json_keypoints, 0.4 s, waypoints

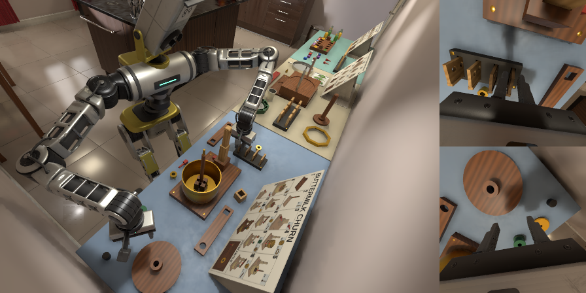R 473 -365 882, 0 0 -100, -43 -90 0, 58. L 387 198 835, -2 8 -100, -98 -22 0, 21. Base. Camera 749 -394 1581, -42 52 -74, 68 72 12
{"right": {"points": [472.8, -365.5, 1002.0, 489.6, -329.8, 882.0, 456.1, -400.7, 881.9]}, "left": {"points": [388.7, 188.4, 954.5, 366.8, 193.9, 834.9, 406.7, 202.9, 835.0]}, "base": [0.0, 0.0, 0.000]}

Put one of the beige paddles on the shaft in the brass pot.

{"right": {"points": [472.9, -365.8, 1002.1, 489.6, -330.1, 882.2, 456.1, -400.9, 882.0]}, "left": {"points": [388.3, 188.3, 956.1, 377.1, 196.6, 836.5, 396.6, 200.9, 836.6]}}
